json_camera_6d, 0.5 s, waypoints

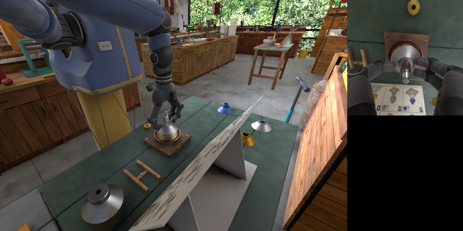R -30 34 638, 3 85 52, 63 -42 65, 40, tips 0 -32 158, 15 30 160, -15 31 160. Base. Camera 452, -3 -85 -52
{"arm": {"position": [-0.030, 0.034, 0.638], "rotation": [-0.774, -0.309, 0.552, 0.633, -0.418, 0.652], "gripper": 0.040, "thumb": [0.000, -0.032, 0.158], "index": [0.015, 0.030, 0.160], "middle": [-0.015, 0.031, 0.160]}, "base": [0.000, 0.000, 0.000]}

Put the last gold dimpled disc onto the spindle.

{"arm": {"position": [-0.026, -0.033, 0.600], "rotation": [-0.962, -0.117, 0.246, 0.271, -0.503, 0.821], "gripper": 0.040, "thumb": [0.000, -0.032, 0.159], "index": [0.015, 0.030, 0.159], "middle": [-0.015, 0.031, 0.160]}, "base": [0.000, 0.000, 0.000]}
